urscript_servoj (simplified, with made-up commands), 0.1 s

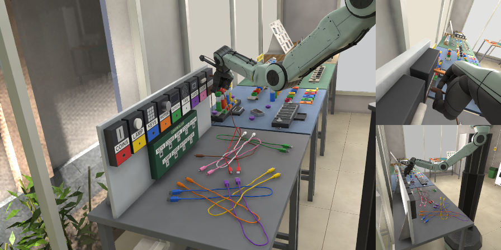R joints 76 44 58 -24 -67 72, 221 -792 1058, 27 -28 -92, -74 -67 -1, 0, tips 21 43 128, 24 68 131, 8 54 75, -14 52 67. Torso joints 781. Base. Camera 831 768 1550, -26 -89 -36, -95 31 -8
servoj([1.3238, 0.7698, 1.0050, -0.4241, -1.1679, 1.2603])
rq_move(255)
set_thumb([0.021, 0.043, 0.128])
set_index([0.024, 0.068, 0.131])
set_middle([0.008, 0.054, 0.075])
set_ring([-0.014, 0.052, 0.067])
set_torso([0.781])
set_base([0.000, 0.000, 0.0000])

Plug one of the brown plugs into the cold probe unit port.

servoj([1.3054, 0.8037, 0.9417, -0.4522, -1.1480, 1.2965])
set_thumb([0.026, 0.066, 0.114])
set_index([0.030, 0.045, 0.116])
set_base([0.000, 0.000, -0.0002])
